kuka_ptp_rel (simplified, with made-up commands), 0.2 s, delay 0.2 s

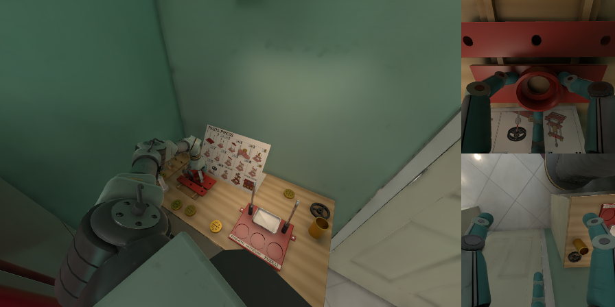R joints 80 59 -66 123 -136 135 126, 400 -288 339, 0 0 -100, 37 93 0, 142, tips 0 -82 147, 71 41 147, -71 41 147. L joints 48 64 -71 49 -111 74 90, 416 639 39, 0 0 -100, -63 77 0, 71, tips 0 43 147, 37 -22 147, -38 -22 147. Torso joints 455. Base. Head 44 39. Camera 87 60 742, 56 53 -64, 69 -72 0

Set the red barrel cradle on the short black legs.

R: PTP_REL {A1 -0.02, A2 0.05, A3 0.03, A4 0.05, A5 0.02, A6 -0.02, A7 0.00}
L: PTP_REL {A1 1.23, A2 2.15, A3 -0.37, A4 3.83, A5 -1.10, A6 1.64, A7 1.61}
L: GRIP(51.5)
L: SET_middle({middle_x -0.2, middle_y 1.1, middle_z -0.3})
